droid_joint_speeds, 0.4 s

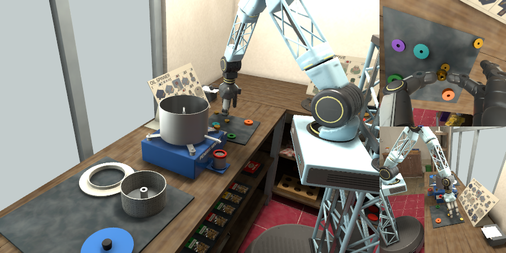R joints 34 37 -16 116 15 24 33, 461 -460 79, 2 -11 -99, -8 -99 10, 18, tips 0 -24 158, 30 95 176, 0 18 160, -30 95 176. Torso joints 476. Base. Camera 376 1023 755, 17 -87 -46, -98 -20 1

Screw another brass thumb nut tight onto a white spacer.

[0.55, -0.10, 0.26, 0.17, -0.16, -0.19, -0.76, 0.98, 0.000, 0.000, 0.000, 0.000, 0.000, 0.000, 0.000, 0.000, 0.000, 0.000, 0.000, 0.000, 0.000, 0.000, 0.000, 0.000]
